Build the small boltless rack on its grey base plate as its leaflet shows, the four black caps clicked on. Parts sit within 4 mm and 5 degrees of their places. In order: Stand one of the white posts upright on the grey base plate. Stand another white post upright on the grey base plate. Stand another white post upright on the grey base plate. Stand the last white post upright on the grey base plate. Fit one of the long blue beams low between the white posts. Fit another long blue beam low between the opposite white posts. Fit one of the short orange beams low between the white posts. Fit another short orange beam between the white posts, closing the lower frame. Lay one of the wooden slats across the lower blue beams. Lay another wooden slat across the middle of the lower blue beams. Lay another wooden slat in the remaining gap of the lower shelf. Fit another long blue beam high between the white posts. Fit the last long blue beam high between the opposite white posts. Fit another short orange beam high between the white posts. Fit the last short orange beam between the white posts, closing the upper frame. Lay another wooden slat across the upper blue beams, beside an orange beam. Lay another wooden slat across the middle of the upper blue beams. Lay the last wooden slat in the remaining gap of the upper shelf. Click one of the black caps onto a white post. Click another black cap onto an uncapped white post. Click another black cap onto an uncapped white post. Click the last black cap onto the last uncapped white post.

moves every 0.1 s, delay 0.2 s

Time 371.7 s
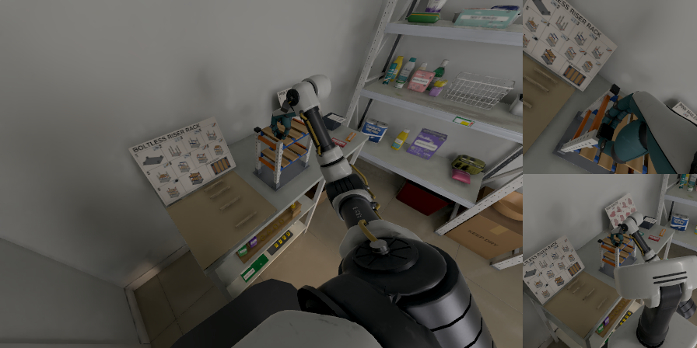C545 R521599399500600499433500574019t515529624i524563625m507563625r490543556l478541551e562597323

hold
hold
hold
Rt503523492m499490496l500501500
R500499499499500501500
R500500499498499502500
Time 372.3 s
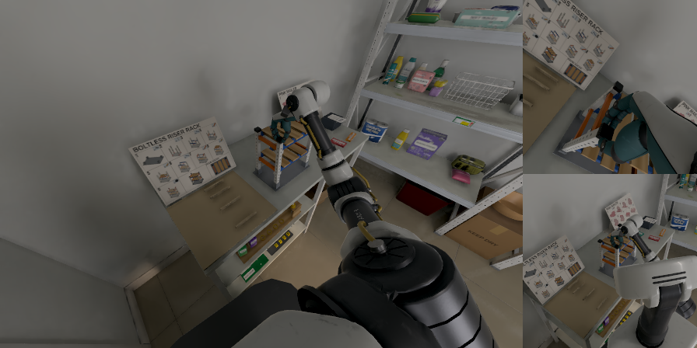C545 R521601399500600499433500574019t516529624i524563625m506563625r489543556l478542551e563598322

R500502499
R500504499
R500505499
R500505499
R500504498
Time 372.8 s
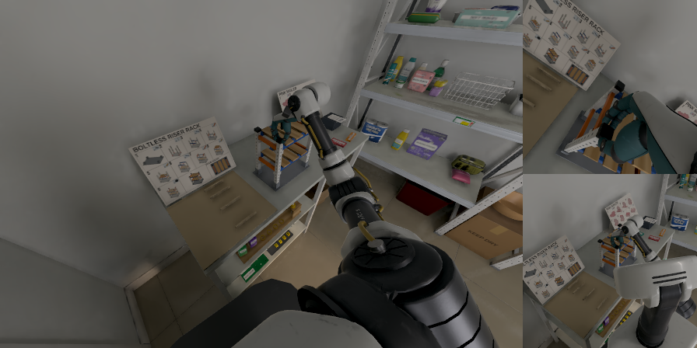C545 R521603399498600498432500574019t516529624i524564625m506563625r489543556l478542551e564598322

R499504498
R499504498
R499505499
R500505498
R500506498
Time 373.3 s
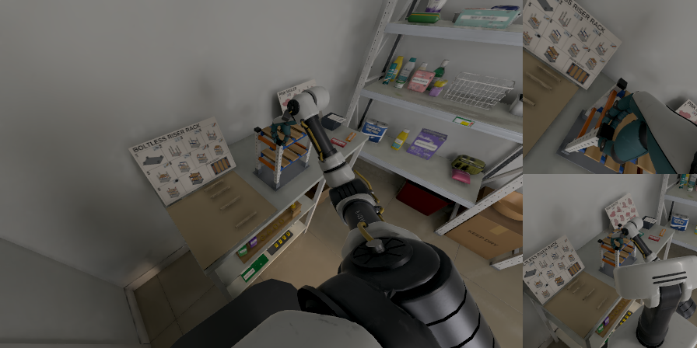C545 R521605400498600498432500574019t516529624i524564625m506563625r489543556l478542551e565599321

R500498499500500500500
hold
hold
R499499499
hold
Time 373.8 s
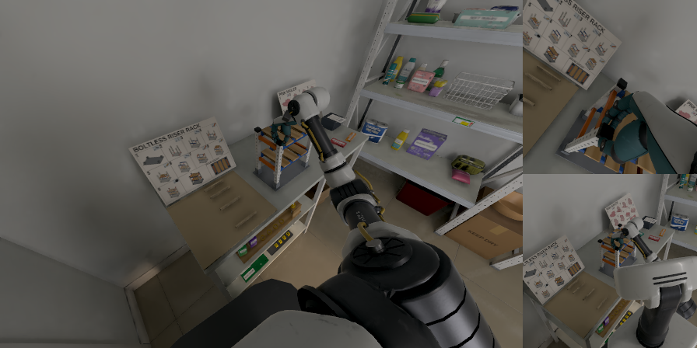C545 R522605400497600498432500574019t516529624i524564625m506563625r489543556l478542551e565599321

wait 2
Rt501517495i499492498m499493498
Rt500506498i500497499m500497499
Rt500499500i500501500m500501500
Rt500497500i500503500m500503500
Rt500496500i500505500m500505500
Rt500494500i500507500m500507500r500498504l501498503
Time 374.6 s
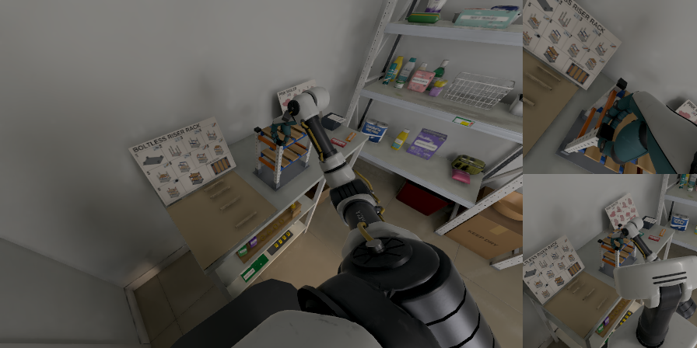C545 R522605400498600498432500574022t516527624i524565625m506565625r489543556l478542551e565599321

Rt499495500i500505500r500499503l501497504
Rt499498500r500498506l500499503
Rr500500504l500500502
Rr500500504
R500496498r500500502l501500502
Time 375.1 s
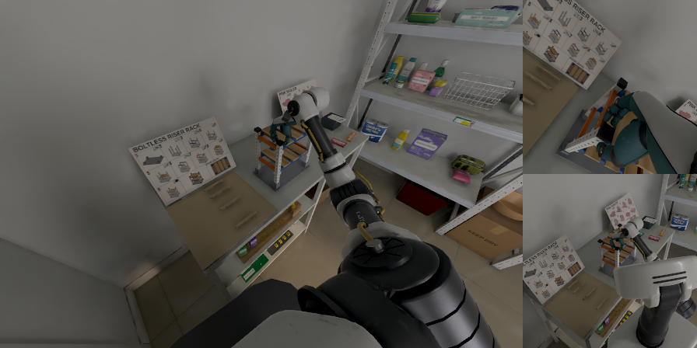C545 R522606400498600498432500574035t515522624i524572625m506572625r490541562l478540555e565599321

R500487498r500500502
R500476498t500494500i500506500m500506500r500500502l500500502
R502463496t500492500i500507500m500507500l500500502
R505456493r500499501
R510453487t500497500
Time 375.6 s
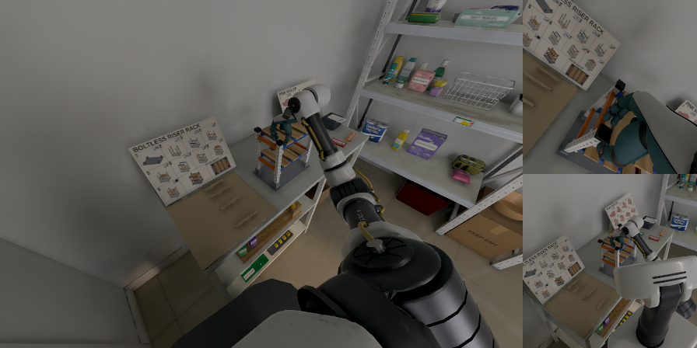C545 R522599399497600498432500574045t515517624i524577625m506577625r490541565l478540558e564596323

R513454483l501499501
R514461482
R512469484
R507481490
hold
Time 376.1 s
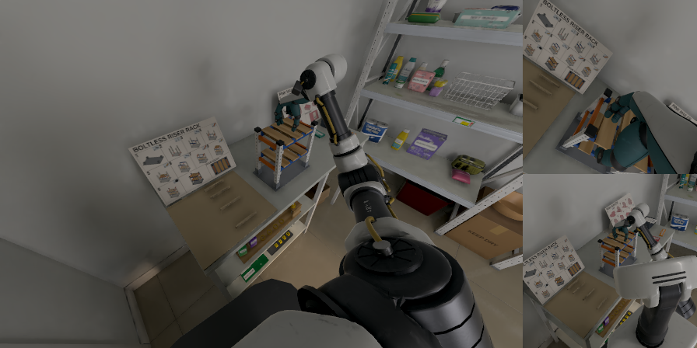C545 R527581394498600498432500574050t515514624i524579625m506579625r490540566l479539559e571586325

R499497498499500500500
R498499499
hold
hold
hold
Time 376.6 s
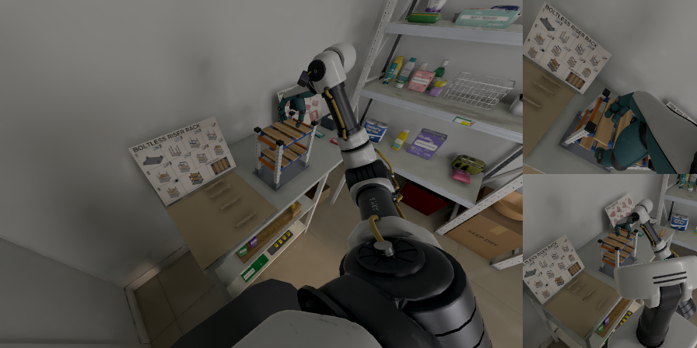C545 R528578392498600497432500574050t515514624i524579625m506579625r490540566l479539559e572585325

hold
hold
hold
hold
hold
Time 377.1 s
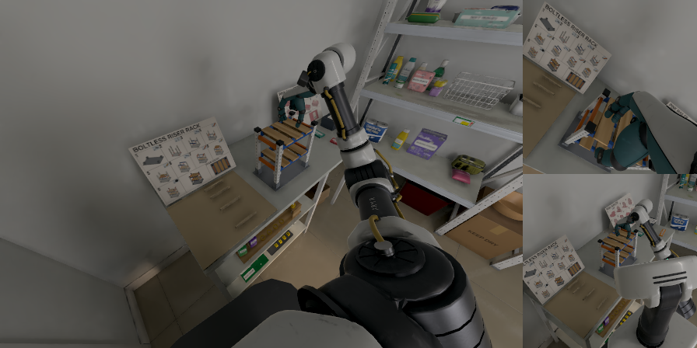C545 R528578392498600497432500574050t515514624i524579625m506579625r490540566l479539559e572585325

hold
hold
hold
hold
hold
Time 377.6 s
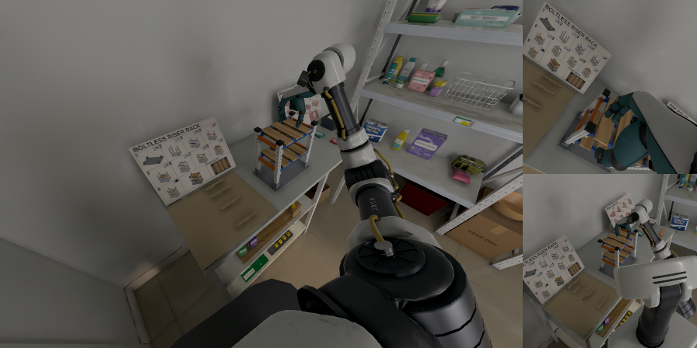C545 R528578392498600497432500574050t515514624i524579625m506579625r490540566l479539559e572585325

done
